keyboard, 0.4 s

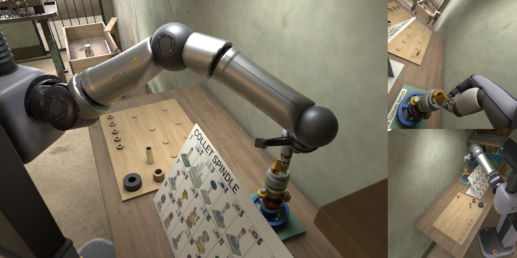R 208 467 466, 0 100 0, 19 0 98, 0, tips 13 30 104, 14 46 106, 6 38 54, -8 35 49. Base. Camera 730, -1 62 78, 100 1 0

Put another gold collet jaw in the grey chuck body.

> d1 f6 w3 i1 e8 l1
